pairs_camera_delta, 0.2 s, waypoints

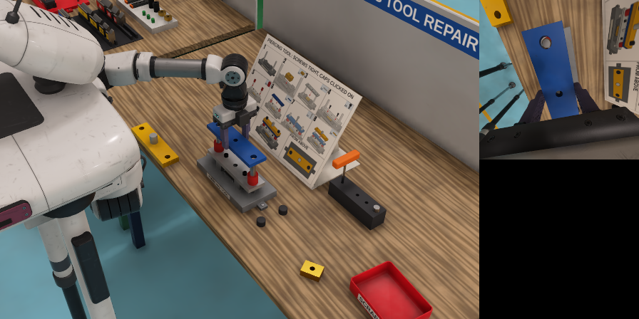R -11 -54 1555, 1 75 66, 82 -38 42, 56. Base. Camera 1140, -1 -75 -66

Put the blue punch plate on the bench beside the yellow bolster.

position x=-1 y=-5 z=-5 rotation rx=+0.0 ry=+0.2 rz=+0.2 grip=-10 | base forward=+0 left=+0 turn_left=+0.0
